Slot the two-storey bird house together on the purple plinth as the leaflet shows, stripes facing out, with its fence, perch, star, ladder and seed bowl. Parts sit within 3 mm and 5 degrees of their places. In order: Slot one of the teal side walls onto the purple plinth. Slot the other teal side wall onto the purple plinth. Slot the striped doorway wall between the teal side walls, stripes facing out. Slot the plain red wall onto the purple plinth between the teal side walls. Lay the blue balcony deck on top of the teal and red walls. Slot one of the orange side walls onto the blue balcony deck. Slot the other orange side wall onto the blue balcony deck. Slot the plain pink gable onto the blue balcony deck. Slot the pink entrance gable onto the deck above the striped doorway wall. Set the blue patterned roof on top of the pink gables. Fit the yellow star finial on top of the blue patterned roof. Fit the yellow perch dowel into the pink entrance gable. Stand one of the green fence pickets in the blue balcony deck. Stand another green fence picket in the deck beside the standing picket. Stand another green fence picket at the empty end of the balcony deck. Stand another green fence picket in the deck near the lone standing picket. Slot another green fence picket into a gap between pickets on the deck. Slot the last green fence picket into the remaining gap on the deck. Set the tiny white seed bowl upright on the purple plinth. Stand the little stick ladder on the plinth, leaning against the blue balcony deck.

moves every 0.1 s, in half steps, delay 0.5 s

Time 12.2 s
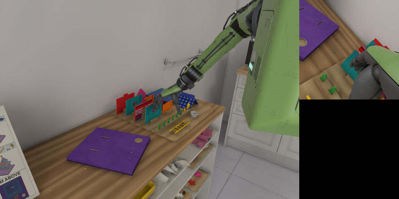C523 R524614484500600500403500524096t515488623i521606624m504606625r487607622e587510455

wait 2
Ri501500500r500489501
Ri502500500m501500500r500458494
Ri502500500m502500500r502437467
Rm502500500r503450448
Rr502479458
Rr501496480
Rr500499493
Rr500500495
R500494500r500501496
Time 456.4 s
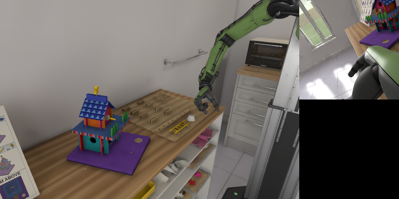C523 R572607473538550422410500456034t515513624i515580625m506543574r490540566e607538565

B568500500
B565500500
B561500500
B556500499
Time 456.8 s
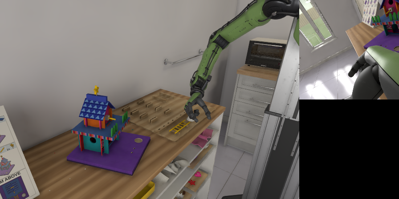C523 R557607452538550422410500456034t515513624i515580625m506543574r490540566e592538544

B549500500
B541500500
B532500500
B523500500
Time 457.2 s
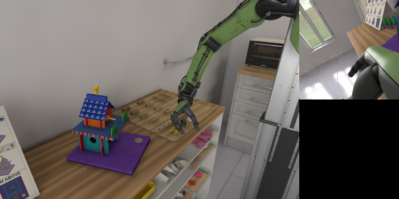C523 R540608428538550422410500456034t515513624i515580625m506543574r490540566e575538521

B513500500
B504500498
B500500493
B499500484
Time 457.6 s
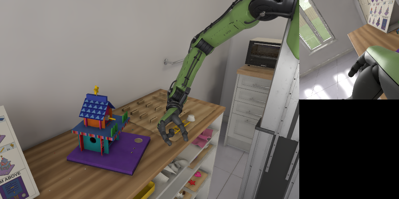C523 R527608410538550422410500456034t515513624i515580625m506543574r490540566e562538503

B500500474
R500502500 B500500466
B500500458
B500500450
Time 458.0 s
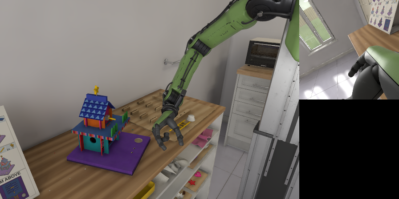C523 R523608405538550422410500456034t515513624i515580625m506543574r490540566e558538498

B500500443
B500500437
R500500500 B500500432
B500500427
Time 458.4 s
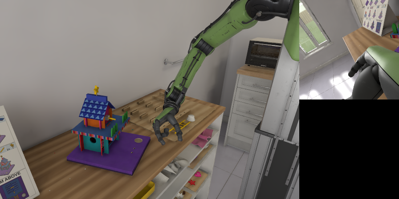C523 R522608414533550420407500462034t515513624i515580625m506543574r490540566e564538503

R500500500 B500500423
B500500420
B500500419
B500500418
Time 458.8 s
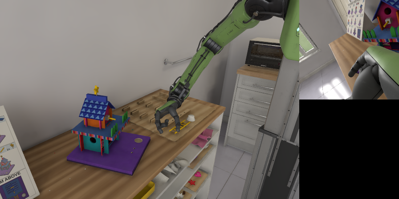C523 R522608433519550415402500478034t515513624i515580625m506543574r490540566e578538514

B500500417
B500500418
B500500420
B500500424
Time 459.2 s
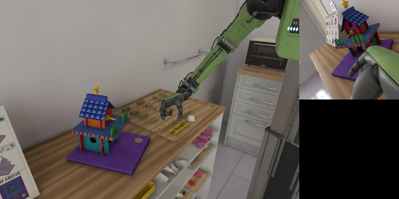C523 R527608458499550413400500501034t515513624i515580625m506543574r490540566e600538525

B500500428
B500500433
B500500438
B500500445
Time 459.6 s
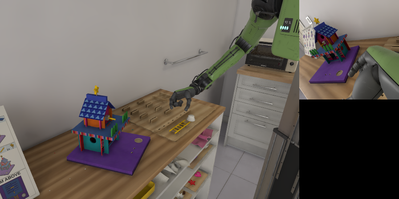C523 R539608483478550416403500525034t515513624i515580625m506543574r490540566e626538530

B500500452
B500500459
R498500498 B500500468
B500500477
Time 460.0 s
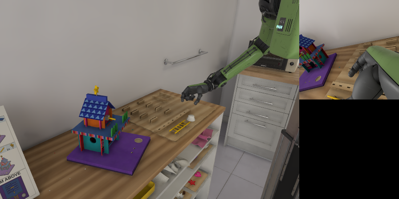C523 R555608503460550423411500546034t515513624i515580625m506543574r490540566e650538529

B500500486
R498498498 B500500494
hold
hold
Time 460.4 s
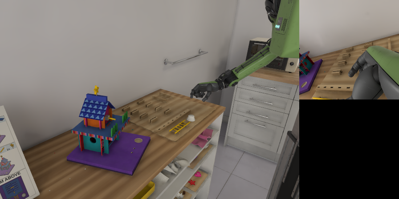C523 R567608514449550430419500559034t515513624i515580625m506543574r490540566e665538526

hold
R500504500
R500518500e500518500
R500534500e500536498
